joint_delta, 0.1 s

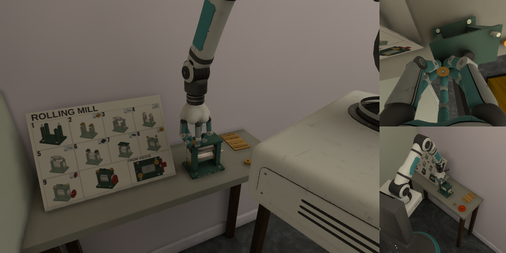R joints 5 48 106 1 26 168, 562 -45 950, 0 1 -100, -99 -10 0, 23, tips 0 -19 147, 18 -8 147, 14 15 147, -9 18 147, -19 -4 147. Torso joints 870. Base. Camera 45 405 1364, 68 -57 -46, -64 -77 0

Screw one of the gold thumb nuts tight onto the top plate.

R500492504499505464500t500501499i500501499m500500499r500500499l501501499 B500500500
